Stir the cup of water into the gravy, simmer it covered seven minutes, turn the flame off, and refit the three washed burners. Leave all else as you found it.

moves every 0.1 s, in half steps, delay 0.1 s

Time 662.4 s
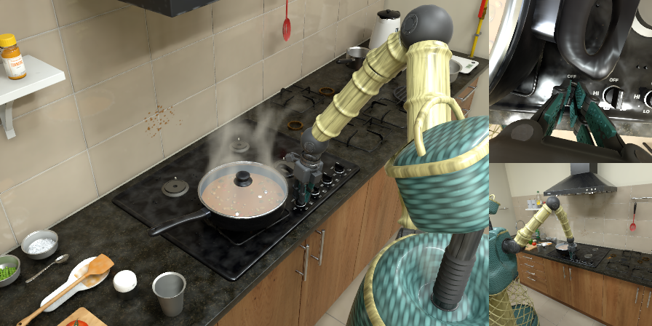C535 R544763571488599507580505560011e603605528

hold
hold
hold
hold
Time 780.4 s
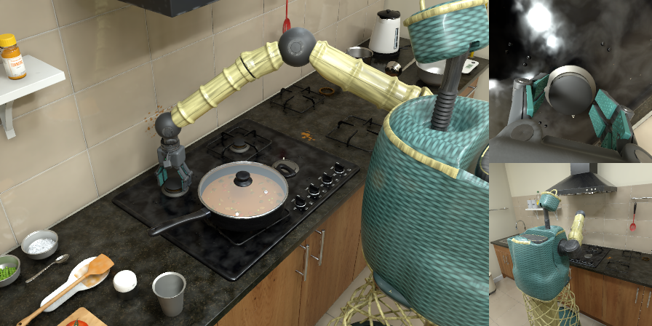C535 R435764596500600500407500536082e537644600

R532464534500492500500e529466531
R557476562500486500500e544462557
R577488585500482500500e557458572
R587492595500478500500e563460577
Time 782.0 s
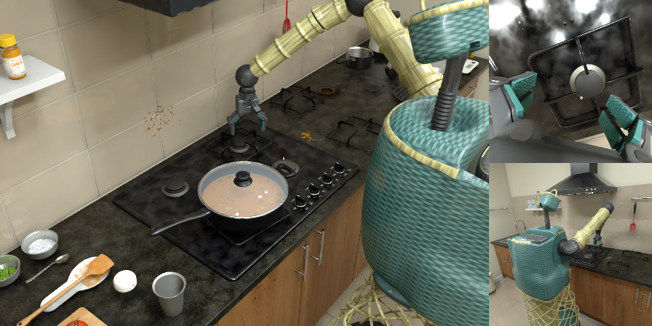C535 R502756669499600500403499477111e594626653

R589496598502476499500e589514549
R589496598502476499500e591516545
R589496598502478499500e590518541
R591496599502478499500e590520537
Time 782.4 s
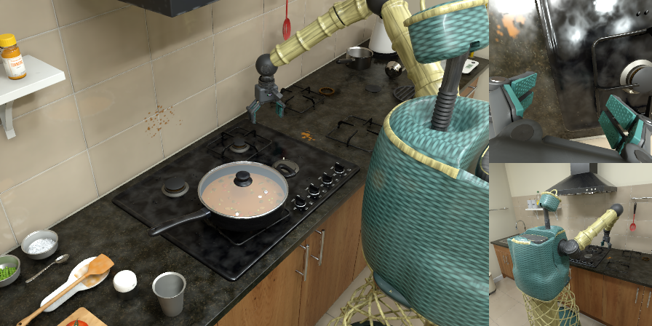C535 R521755690499600499408499460111e614629664

R589496598502478499500e587524533
R589494598502478499500e583526529
R589494598500478500500e581528525
R589496598502476499500e576530522
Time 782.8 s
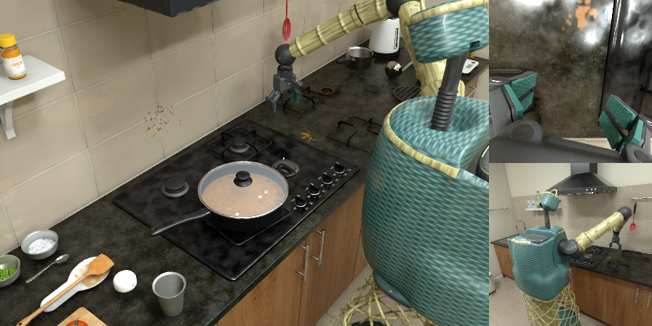C535 R541755712500600500416499445111e634634672

R589496598502476499500e572532520
R588496596502478499500e566534517
R581496587502480499500e557532514
R569496575502484499500
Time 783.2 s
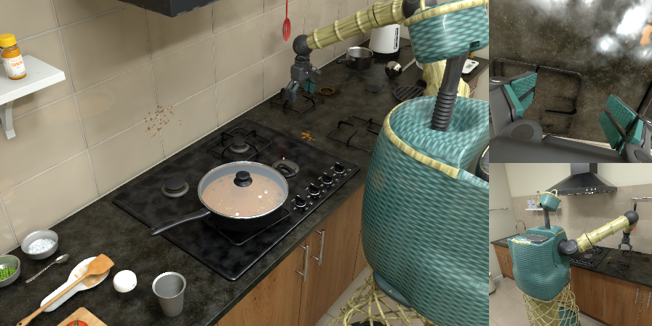C535 R561754733500600499427499431111e650641676

R549496556502488499500
R530498535502492499500
R514498515502496499500
hold
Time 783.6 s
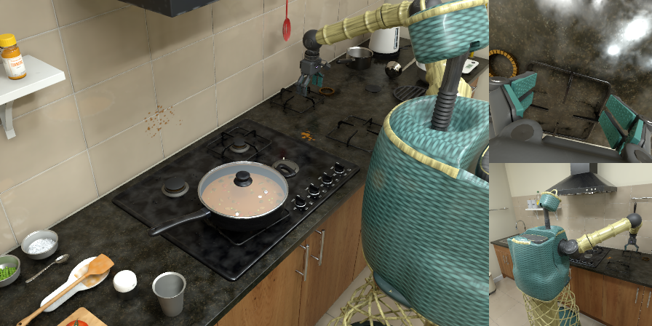C535 R570754743500600499433499426111e657646678

hold
hold
hold
hold
hold
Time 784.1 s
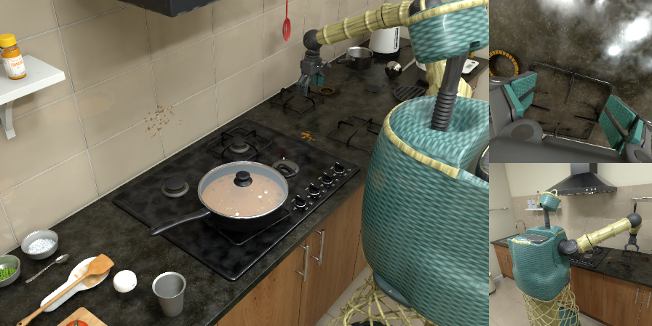C535 R571754744500600500433500425111e657645678

hold
hold
R498498497
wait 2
R499498498
hold
R499500498500500500460
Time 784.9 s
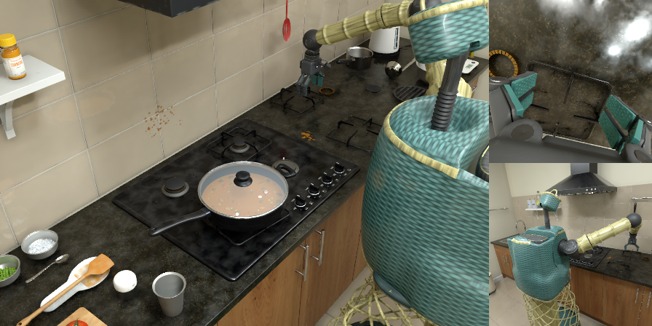C535 R570754743500600500433500425111e657645678

R500510500500500500460
R500522503500498500460
R500530503500498500460
R500530503500500500460e499522508
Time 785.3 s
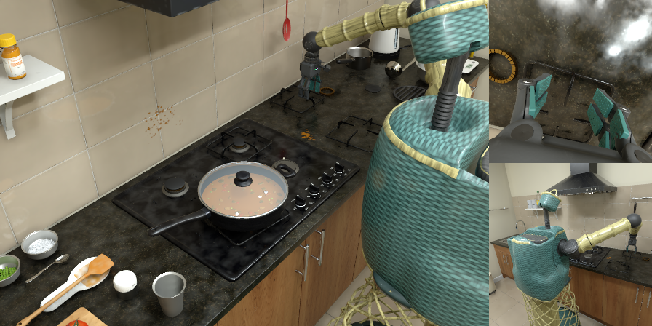C535 R570757744500600500434500425072e656647678

R500526500500500500464e501520507
R502522499e498512504
R499512498e498504501
hold
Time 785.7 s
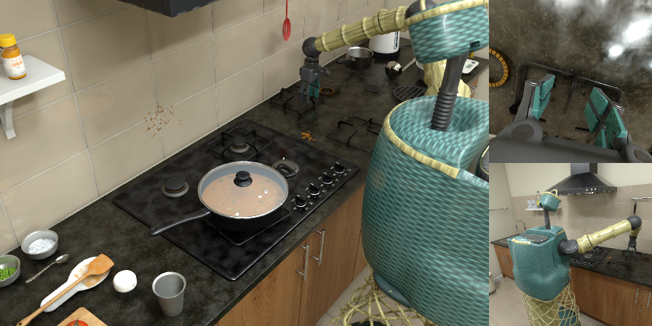C535 R570763744500600499434500425055e655650680

hold
R502498499500500500465
hold
hold
